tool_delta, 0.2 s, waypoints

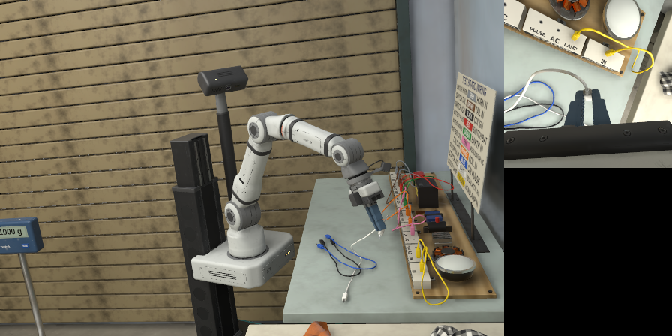R 291 563 1381, 28 92 -28, 24 -35 -91, 11. Base. Camera 1534, -3 25 97, 99 12 0

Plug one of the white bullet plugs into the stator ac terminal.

R543495506500520533489 B500500500
